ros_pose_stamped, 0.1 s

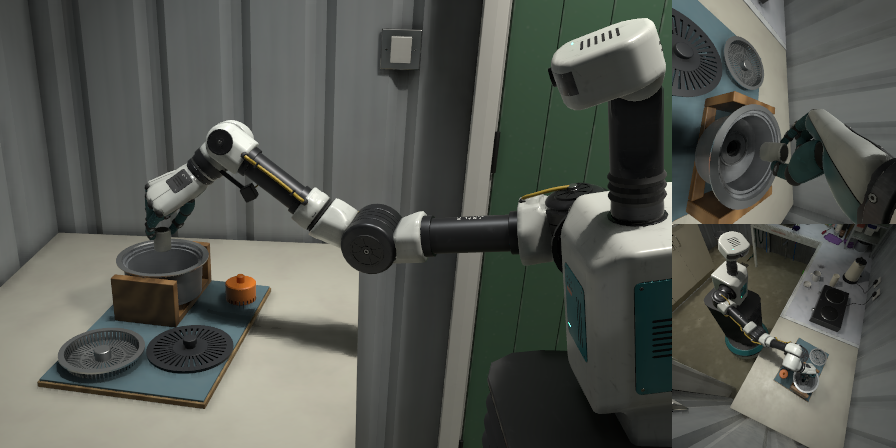R 767 -386 160, 37 -36 -86, 69 72 0, 15, tips 15 25 124, 15 66 125, 6 45 62, -10 43 56, -22 41 51. Camera 418 806 669, 2 -93 -37, -100 -3 3
pose: {position: {x: 0.7669, y: -0.3859, z: 0.1599}, orientation: {x: 0.360, y: 0.894, z: -0.100, w: 0.246}}
gripper: {position: 0.0155}
thumb: {thumb_x: 0.0150, thumb_y: 0.0249, thumb_z: 0.1245}
index: {index_x: 0.0148, index_y: 0.0660, index_z: 0.1251}
middle: {middle_x: 0.0062, middle_y: 0.0447, middle_z: 0.0624}
ring: {ring_x: -0.0101, ring_y: 0.0429, ring_z: 0.0557}
little: {little_x: -0.0218, little_y: 0.0413, little_z: 0.0511}

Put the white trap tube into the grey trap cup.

pose: {position: {x: 0.7666, y: -0.3859, z: 0.1420}, orientation: {x: 0.360, y: 0.894, z: -0.100, w: 0.246}}
gripper: {position: 0.0002}
thumb: {thumb_x: 0.0159, thumb_y: 0.0364, thumb_z: 0.1221}
index: {index_x: 0.0163, index_y: 0.0552, index_z: 0.1222}
middle: {middle_x: 0.0062, middle_y: 0.0448, middle_z: 0.0623}
ring: {ring_x: -0.0102, ring_y: 0.0432, ring_z: 0.0554}
little: {little_x: -0.0214, little_y: 0.0413, little_z: 0.0512}
